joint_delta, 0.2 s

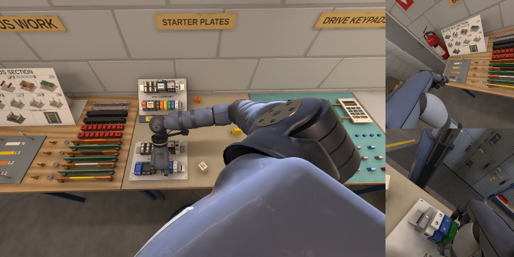R joints 32 37 -63 93 83 -80 -94, 345 -123 39, 1 1 -100, -73 68 0, 31, tips 15 14 124, 14 75 125, 7 45 62, -10 43 56, -22 41 51. L joints 43 60 -11 118 62 -101 30, 492 359 431, 0 0 -100, -100 0 0, 96, tips 15 12 123, 21 -106 124, 4 -106 125, -13 -107 122, -28 -104 102. Torso joints 910. Base. Head -44 57. Camera 97 -48 728, 39 -37 -84, -69 -72 0

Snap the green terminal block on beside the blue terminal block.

R504502496503504499506487t500499500i500501500m500500500r500499500l501500501 L502500500500501498500500 B500500500
